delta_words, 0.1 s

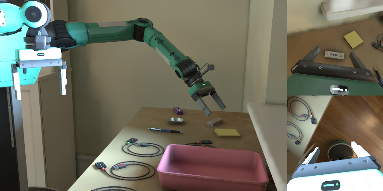R -282 183 854, 0 100 0, -84 0 -54, 110. L 287 332 1229, 53 71 -46, -66 0 -75, 104. Camera 392, 0 22 98, 100 0 0

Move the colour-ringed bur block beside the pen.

R right 0 tipaway 0 L left 1 down 10 near 2
